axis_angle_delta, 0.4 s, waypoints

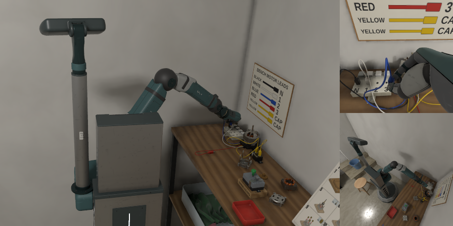R 343 -634 121, 60 -21 -77, -33 -94 0, 0, tips 14 36 123, 16 57 124, 7 45 63. Base. Camera -1288 201 943, 88 -26 -40, -25 -96 7

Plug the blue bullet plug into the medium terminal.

position: 0.0 0.1 0.0; rotation: 0.09 -0.75 0.65 0.2; thumb: 0.3 1.6 -0.6; index: 0.3 -1.7 -0.7; middle: 0.0 0.0 0.0
base: 4.6 -0.1 -2.4
